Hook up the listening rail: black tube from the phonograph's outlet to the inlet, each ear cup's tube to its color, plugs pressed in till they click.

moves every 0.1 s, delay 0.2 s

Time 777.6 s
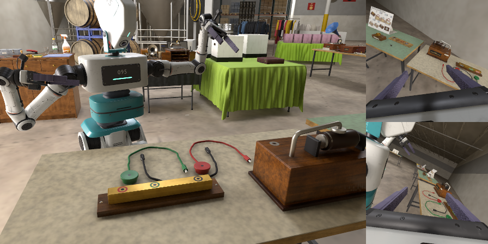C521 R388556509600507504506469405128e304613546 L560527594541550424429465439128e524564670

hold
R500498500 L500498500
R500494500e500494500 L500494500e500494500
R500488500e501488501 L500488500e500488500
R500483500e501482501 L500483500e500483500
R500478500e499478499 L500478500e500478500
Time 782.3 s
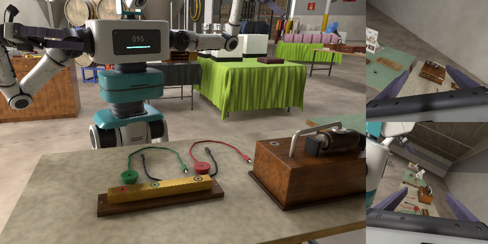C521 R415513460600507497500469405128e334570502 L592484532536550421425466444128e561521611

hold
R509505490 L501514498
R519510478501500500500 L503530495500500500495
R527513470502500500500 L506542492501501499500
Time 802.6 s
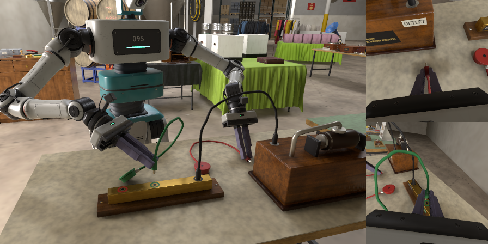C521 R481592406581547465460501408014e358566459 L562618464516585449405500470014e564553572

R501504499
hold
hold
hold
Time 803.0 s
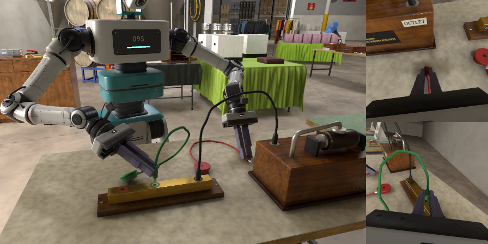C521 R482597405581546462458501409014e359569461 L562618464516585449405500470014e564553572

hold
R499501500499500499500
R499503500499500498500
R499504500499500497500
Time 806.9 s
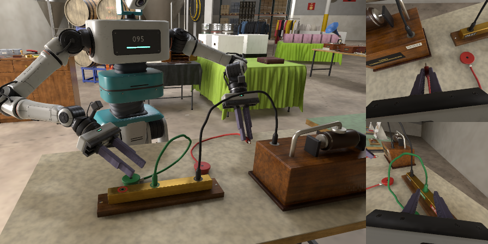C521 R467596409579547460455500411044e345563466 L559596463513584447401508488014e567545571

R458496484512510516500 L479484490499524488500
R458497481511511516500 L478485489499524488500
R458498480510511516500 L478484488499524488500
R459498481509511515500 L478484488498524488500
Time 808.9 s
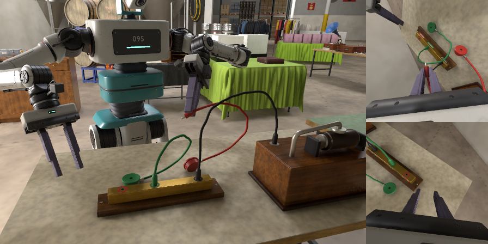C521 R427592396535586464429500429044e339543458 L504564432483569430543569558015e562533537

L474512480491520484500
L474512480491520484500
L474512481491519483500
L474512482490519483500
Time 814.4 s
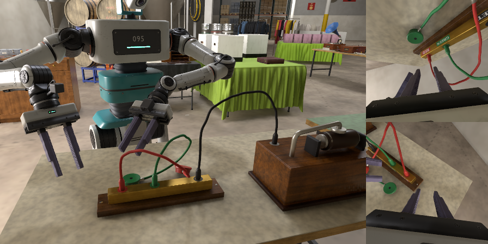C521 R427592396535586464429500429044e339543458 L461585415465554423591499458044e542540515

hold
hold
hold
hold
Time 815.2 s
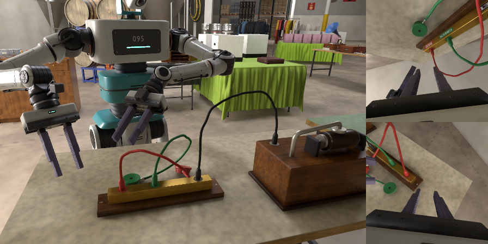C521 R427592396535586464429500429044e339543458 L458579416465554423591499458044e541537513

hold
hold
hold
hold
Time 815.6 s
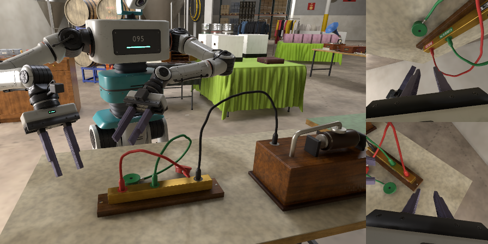C521 R427592396535586464429500429044e339543458 L458579416465554423591499458044e541537513

done
